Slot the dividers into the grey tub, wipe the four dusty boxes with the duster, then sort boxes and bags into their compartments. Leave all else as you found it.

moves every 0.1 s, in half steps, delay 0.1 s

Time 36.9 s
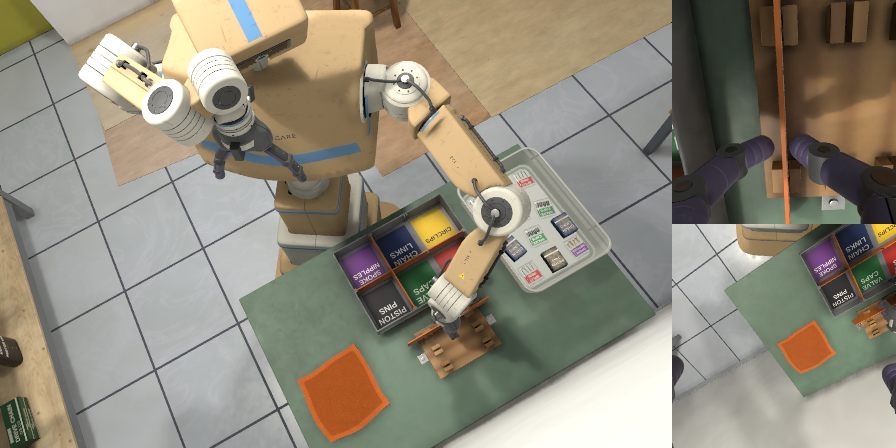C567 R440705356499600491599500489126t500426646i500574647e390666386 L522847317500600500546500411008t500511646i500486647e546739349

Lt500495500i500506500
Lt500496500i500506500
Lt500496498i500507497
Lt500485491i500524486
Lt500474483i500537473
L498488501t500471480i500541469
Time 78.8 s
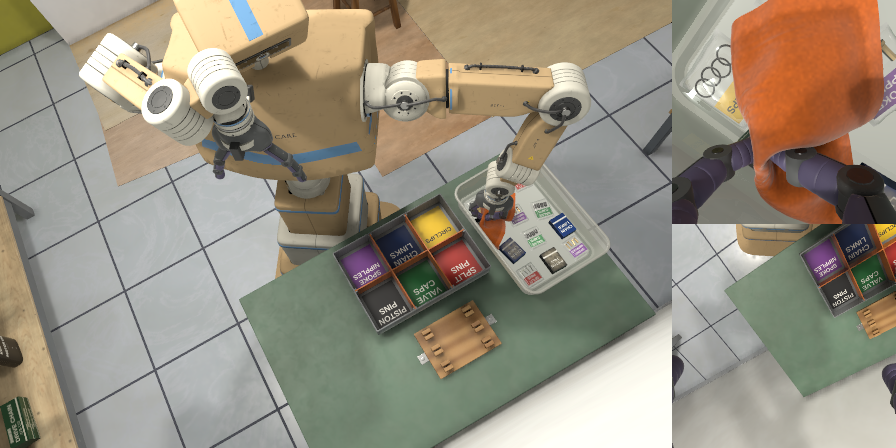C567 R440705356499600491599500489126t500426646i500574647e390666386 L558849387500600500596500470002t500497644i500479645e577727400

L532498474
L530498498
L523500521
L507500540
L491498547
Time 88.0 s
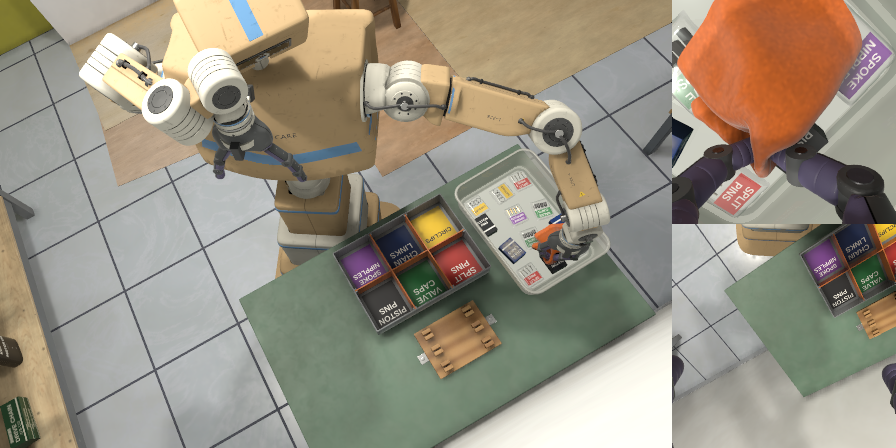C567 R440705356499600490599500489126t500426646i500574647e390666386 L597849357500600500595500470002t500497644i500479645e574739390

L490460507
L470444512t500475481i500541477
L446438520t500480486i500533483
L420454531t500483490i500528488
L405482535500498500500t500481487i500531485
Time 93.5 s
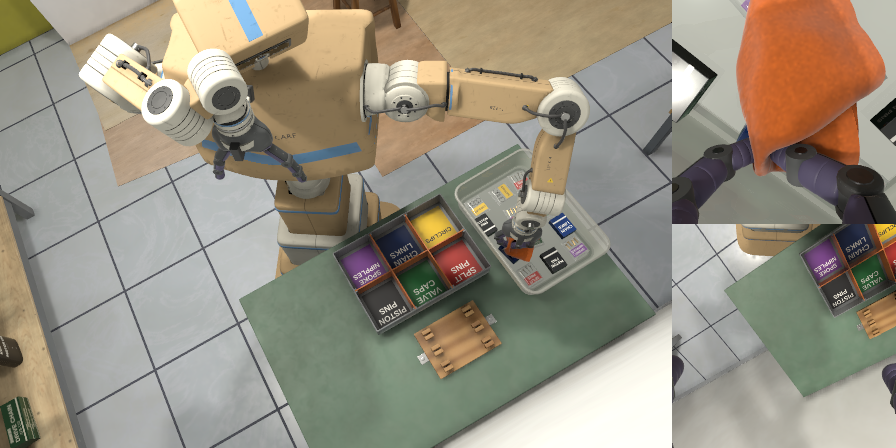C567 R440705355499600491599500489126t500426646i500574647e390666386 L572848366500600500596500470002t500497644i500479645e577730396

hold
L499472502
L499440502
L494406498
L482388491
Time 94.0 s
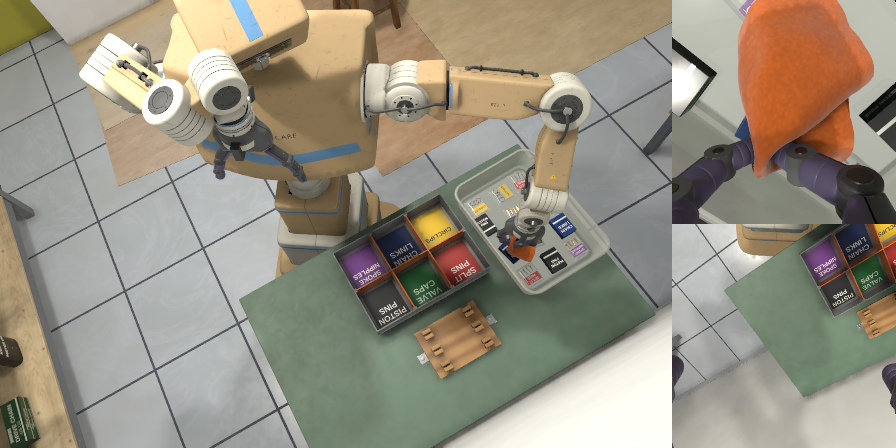C567 R440705355499600491599500489126t500426646i500574647e390666386 L573843366501600500596499470002t500497644i500479645e577726397

L452398465495500503500
L419424440493502504500
L394458418488502505500
L381486408486502504500
L375500404486502506500
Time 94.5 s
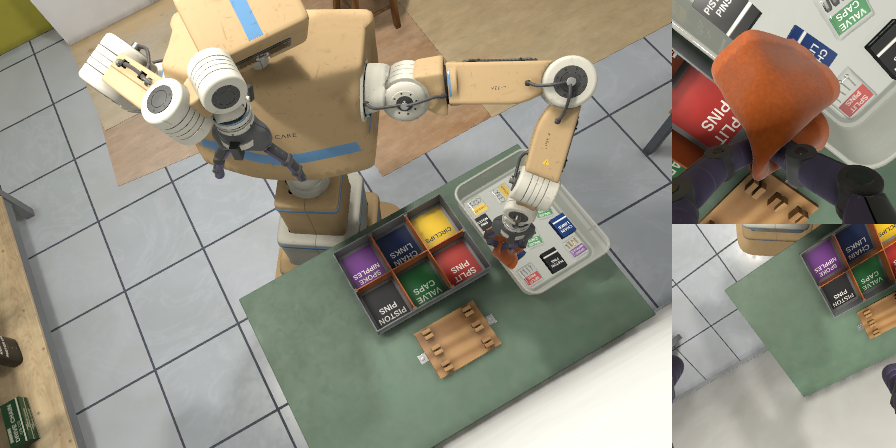C567 R440705356499600490599500489126t500426646i500574647e390666386 L558822355499600494595499469002t500497644i500479645e577719398

L374502402486502506500
L372502401486500504500t500479485i500535482e455600402
L374502404486500504500t500484490i500527489e441568392
L370500403486502504500t500489494i500520493e435534386
L373500406484502504500t500486491i500524490e427512390
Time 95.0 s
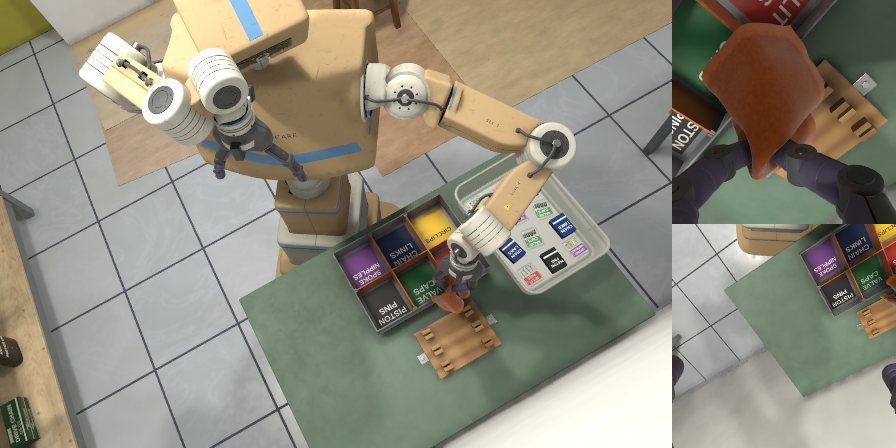C567 R440705356499600490599500489126t500426646i500574647e390666386 L526823330494598483595500469002t500498644i500479645e568743376

L375498404484502504500t500483489i500528487e420512400
L377500405484502504500t500480486i500533484e412520415
L377502407486502504500t500477484i500536481
L375500406484502506500t500475482i500540478
L374500404484502506500t500474481i500541476
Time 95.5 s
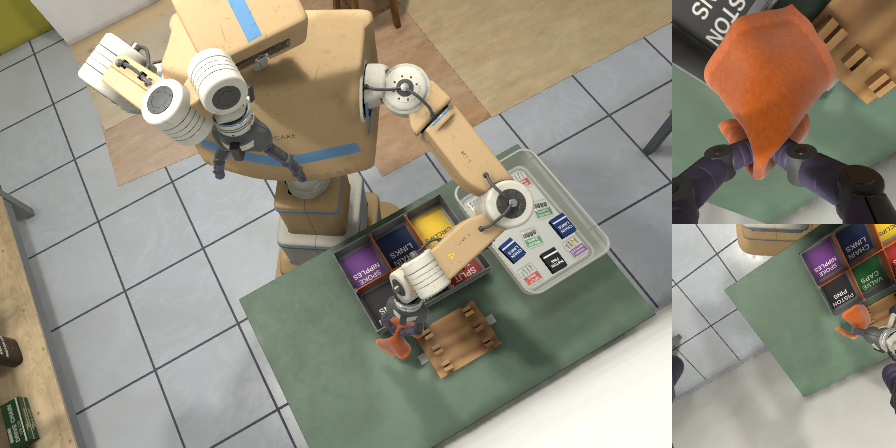C567 R440705355499600490599500489126t500426646i500574647e390665386 L494824305490595471594500467002t500498644i500479645e546748352

L379502407484500506500
L382514410484500506500
L394530420484502506500
L425554443489502503500
L455574467
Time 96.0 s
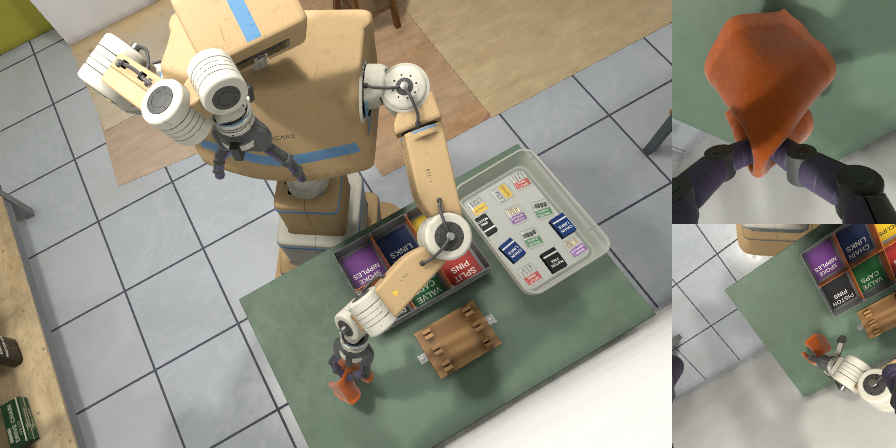C567 R440705355499600490599500489126t500426646i500574647e390665386 L463827281485590460594500465002t500498644i500479645e517752341

L479584486
L494582498
L501572504
L503562505
L503536505
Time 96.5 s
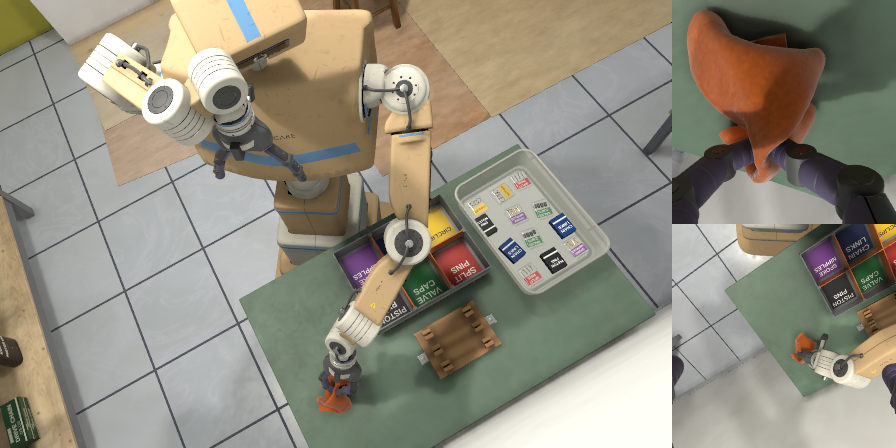C567 R440705356499600490599500489126t500426646i500574647e390666386 L457847276485590458594500465002t500498644i500479645e501759343

hold
Lt500479485i500535482
Lt500484490i500527489
Lt500489494i500520493
hold
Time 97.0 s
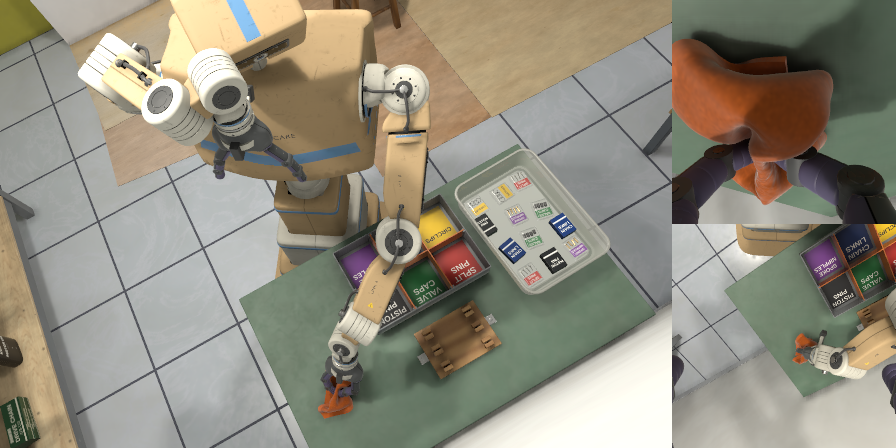C567 R440705356499600490599500489126t500426646i500574647e390666386 L457852276484589458594500465002t500498644i500479645e498762345

L500496506
L502496507t500488493
hold
hold
hold
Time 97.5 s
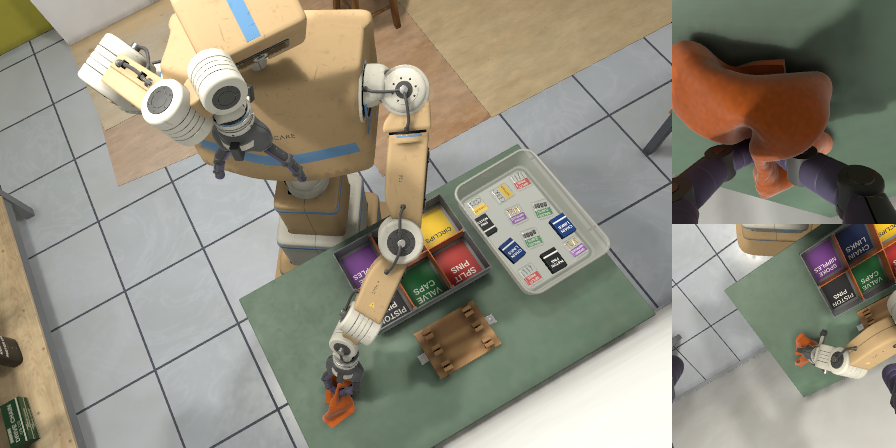C567 R440705356499600491599500489126t500426646i500574647e390666386 L457852276484589458594500465002t500498645i500479646e499762345

hold
L498494506t500491495i500518494
L498492506t500504499i500511497
L500492506t500518501i500503500
L502490507t500522501i500499501
L502476513t500520501i500496501
L505458520t500509500
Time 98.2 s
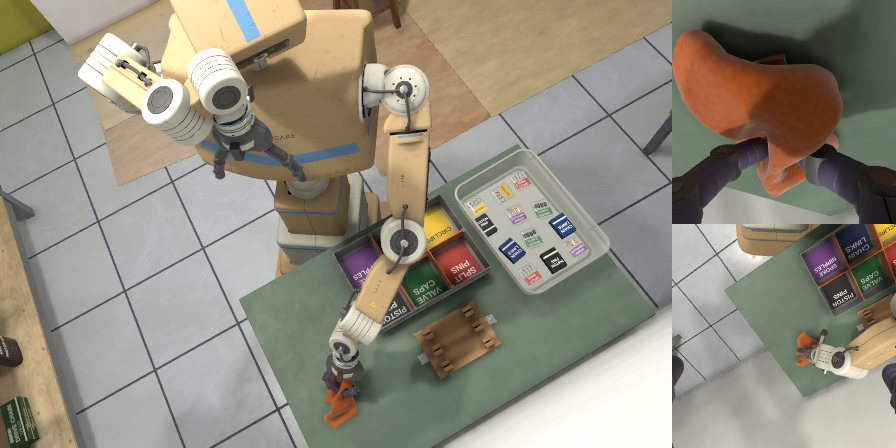C567 R440705356499600491599500489126t500426646i500574647e390666386 L457851277484589458594500465015t500513646i500482646e500762345

L507438525t500502500
L507426525
L505432520500500500500
L502444513
L500468508
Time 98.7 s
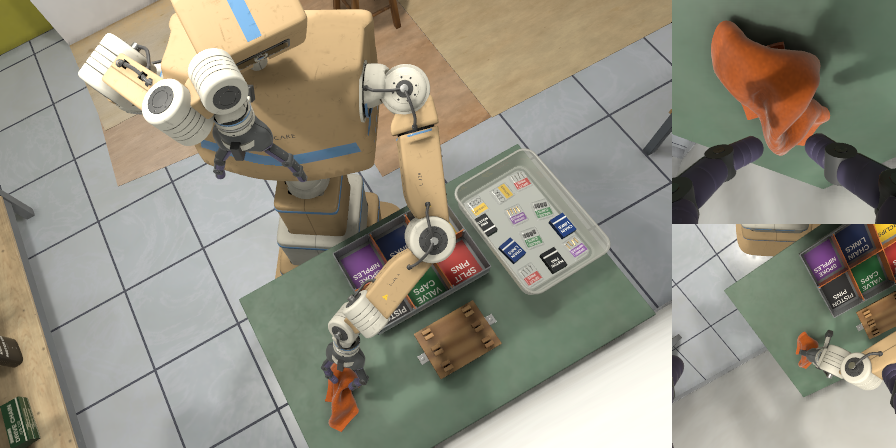C567 R440705356499600491599500489126t500426646i500574647e390665386 L459837282484589457594500465027t500522646i500479646e514758343

hold
hold
hold
hold
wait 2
L496498501
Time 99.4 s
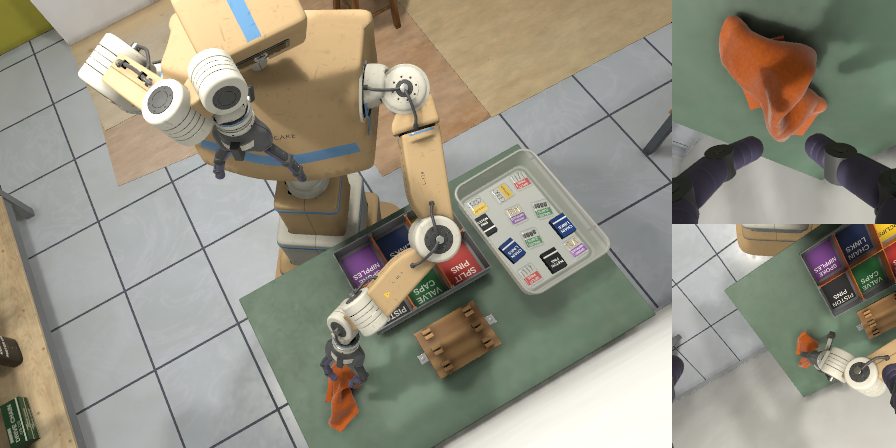C567 R440705356499600491599500489126t500426646i500574647e390665386 L460833282484589458594500465027t500522646i500479646e515756342

hold
hold
hold
L512482518502498501500t500512500i500488500
L527472537504494501500t500524500i500476500
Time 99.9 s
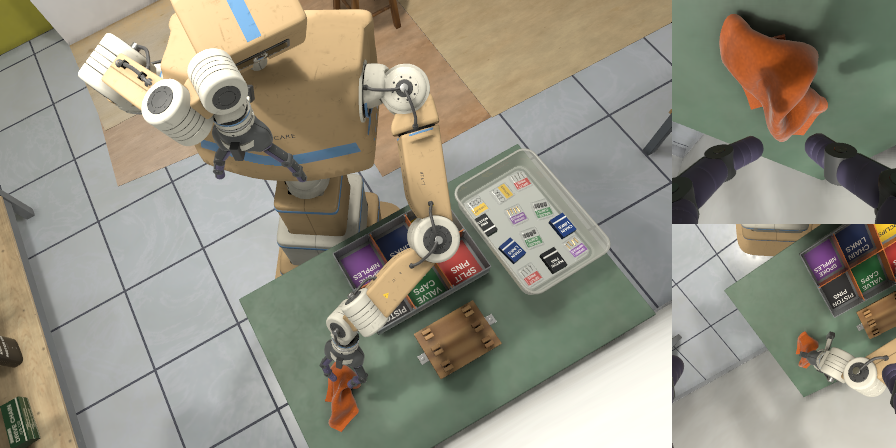C567 R440705356499600491599500489126t500426646i500574647e390665386 L459833282484589458594500465028t500522646i500478646e515756342

L554476565506488500500t500527500i500473500
L574486592510482501500
L587490604512480501500t500508500e584502534
L588492606512480501500e583492536
L592494609513480499500e584472532
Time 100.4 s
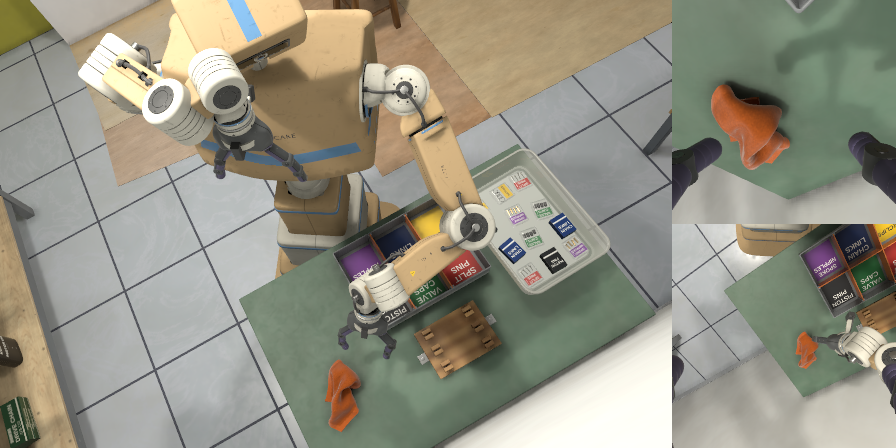C567 R440705356499600491599500489126t500426646i500574647e390666386 L477829301488592462597503478084t500551646i500450647e532757348

L592494609515478500500e582456532
L590492607515478500500e579450535
L593492612515478500500e581458550
L592494614515478500500e581468565
L592494609514480502500
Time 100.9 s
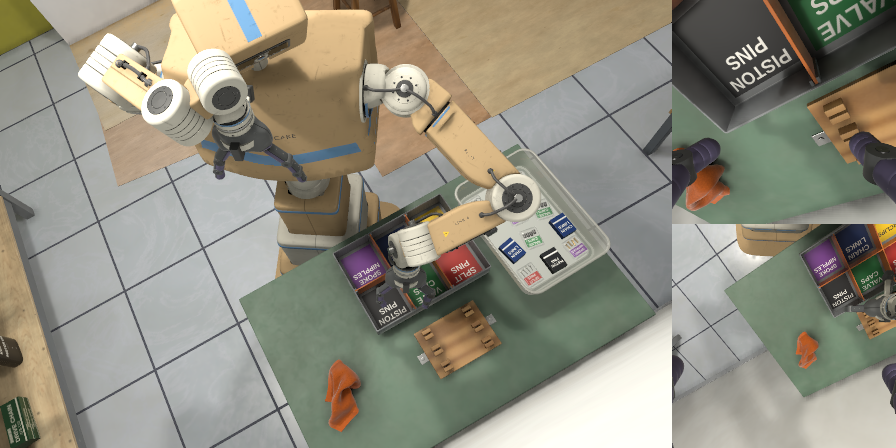C567 R440705356499600491599500489126t500426646i500574647e390666386 L501828328494595470600505497085t500551646i500450647e553748358

L592494609514480502500
L588494608514480502500
L592492609515478500500
L592492609515480500500
L590492609514478502500
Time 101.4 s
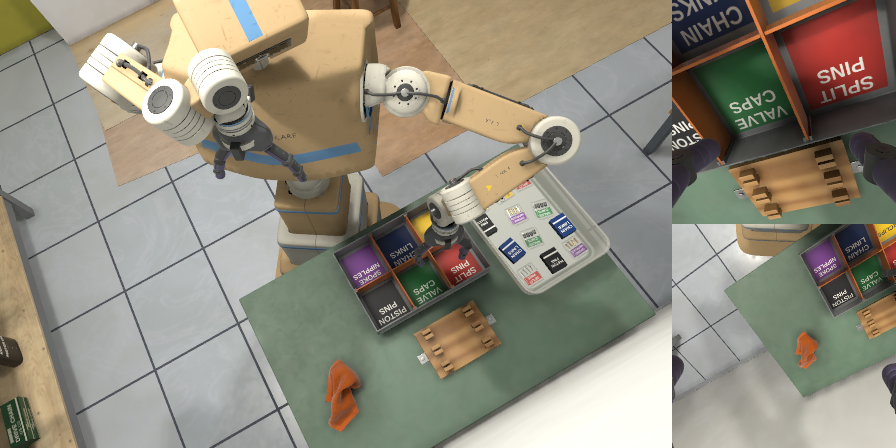C567 R440705356499600491599500489126t500426646i500574647e390666386 L525827356498598481599506516085t500551646i500450647e572737382

L589492604512478501500
L591492605512480501500
L590492607510482501500
L589490604510480501500
L589490604510480501500e477436573
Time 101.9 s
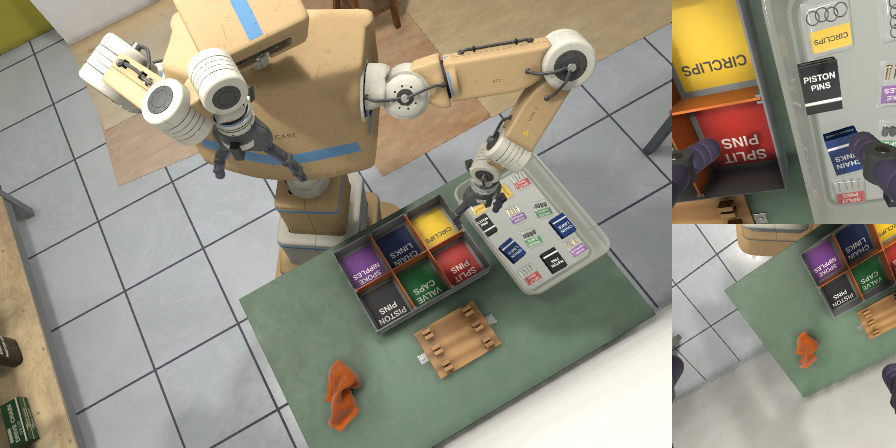C567 R440705356499600491599500489126t500426646i500574647e390666386 L549826383499600491594504534085t500551646i500450647e577714410

L589492604510480501500
L586494601510480501500
L566496581509486498500
L548498559507490498500
L523498529
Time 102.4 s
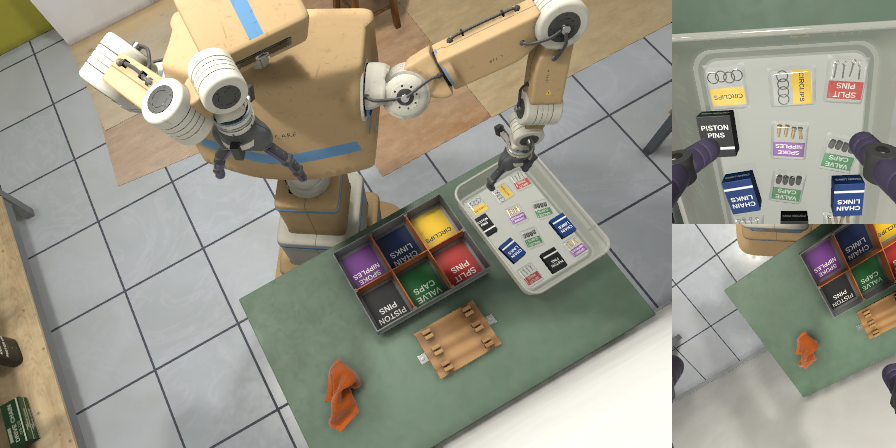C567 R440705356499600491599500489126t500426646i500574647e390666386 L570825406500600499588501548085t500551646i500450647e572701424

L507498512502498501500
hold
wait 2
L498496501
L494510500t500487500i500512500
L489534501t500493500i500507500
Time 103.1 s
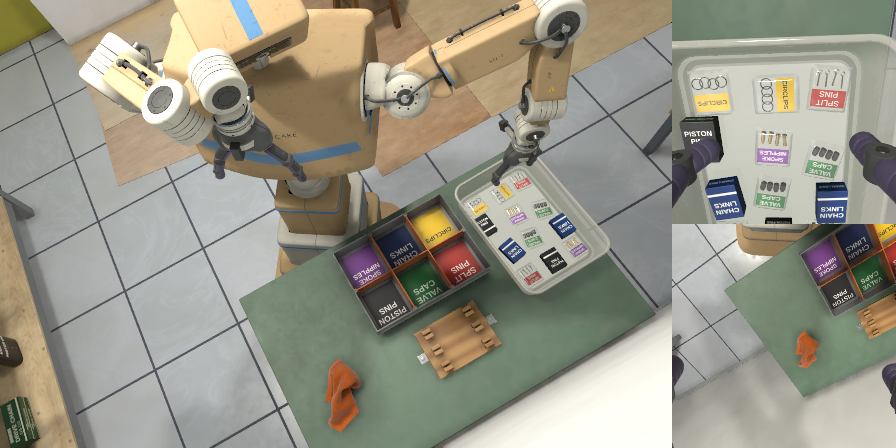C567 R440705356499600491599500489126t500426646i500574647e390666386 L573825408500600500587500550085t500551646i500450647e571700425

L485560500t500484499i500522498
L488578499499498498500t500496500i500505500
L492580500t500493499i500517498
L496570501t500502500i500496501
L496544501
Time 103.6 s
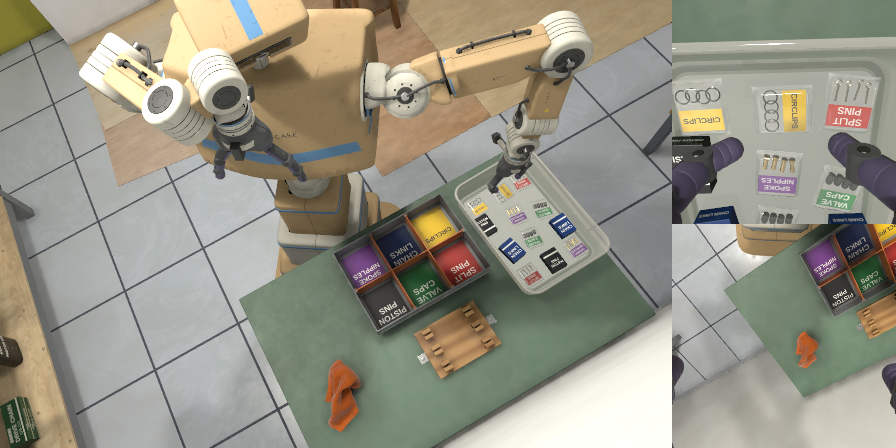C567 R440705356499600491599500489126t500426646i500574647e390666386 L570841408500600500586500551054t500537646i500467646e577715416

L498518501
hold
hold
hold
L497518503t500488500i500512500e501524473
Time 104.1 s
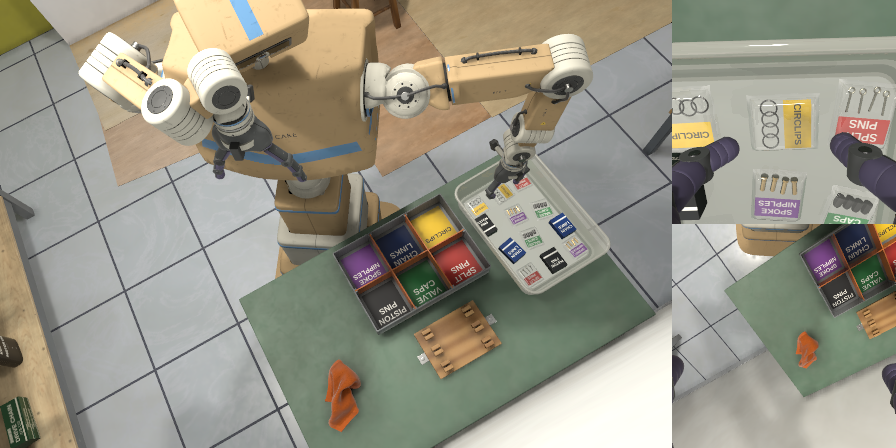C567 R440705356499600490599500489126t500426646i500574647e390666386 L570847408501600500586500551060t500539646i500462647e578720411

L498536506501500502500e502540455
L499536504t500488500i500512500e501542459
L499522502t500488500i500513500e499528475
L497510503t500488500i500513500
L497502503t500488500i500513500
